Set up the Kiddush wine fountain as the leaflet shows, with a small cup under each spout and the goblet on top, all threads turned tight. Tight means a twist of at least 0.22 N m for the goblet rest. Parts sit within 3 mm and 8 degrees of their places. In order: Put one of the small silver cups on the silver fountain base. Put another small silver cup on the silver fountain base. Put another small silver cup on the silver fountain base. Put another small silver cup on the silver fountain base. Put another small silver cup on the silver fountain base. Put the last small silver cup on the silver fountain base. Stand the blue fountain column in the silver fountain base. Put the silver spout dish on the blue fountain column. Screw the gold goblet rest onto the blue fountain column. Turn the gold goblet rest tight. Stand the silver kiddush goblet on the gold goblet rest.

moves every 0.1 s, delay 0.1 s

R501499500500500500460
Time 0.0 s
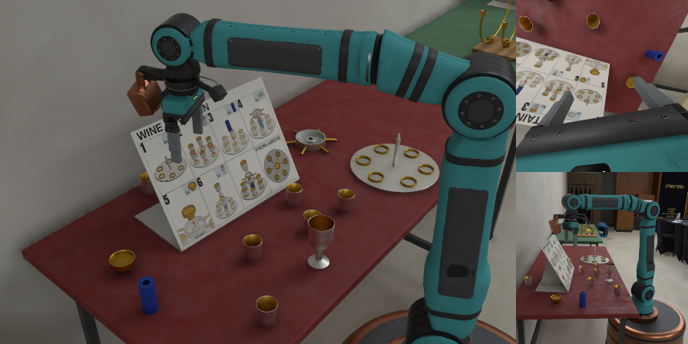C533 R462654506500600500472500404110

R496497507500497500460
R488495519500491500460
R477492535500479500473
R468490548500465500500
R463489556500454500500
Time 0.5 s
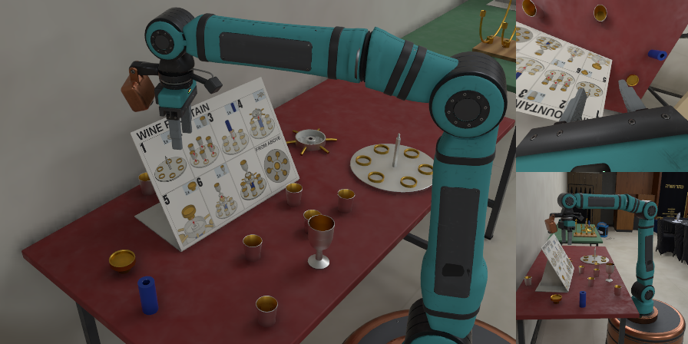C533 R457652513500600500486500401060

R461489561500448500500
R460490563500446500500
R460492564500445500500
R460495564500451501500
R461499563500462501500
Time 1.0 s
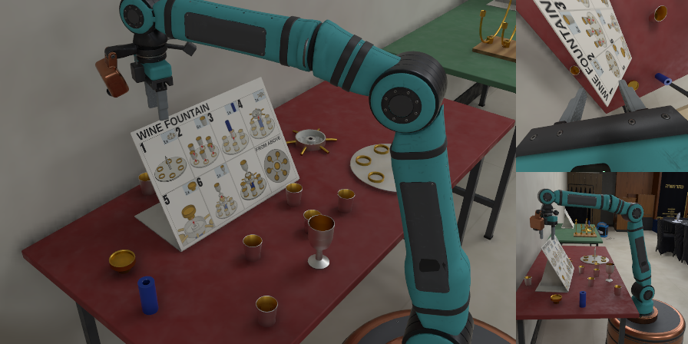C533 R439648540500600499560499420060

R465511557501476500500
R471526548501488500500
R479544534
R488558520
R494568509
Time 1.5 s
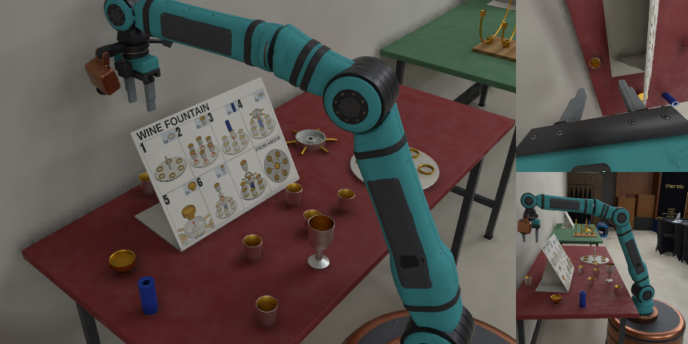C533 R428660559500600499576499435060

R497573503
R499574501
R499574501
R498569502
R497561502
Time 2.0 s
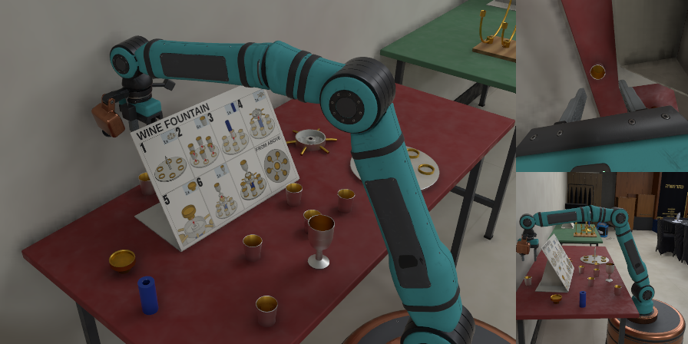C533 R427690560500600500576500434060

R497547502
R497533502
R498520501
hold
hold
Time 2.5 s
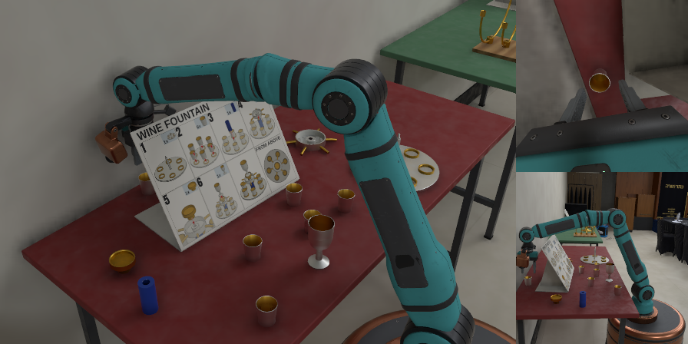C533 R425704561500600500575500434060

hold
hold
hold
hold
R501497498
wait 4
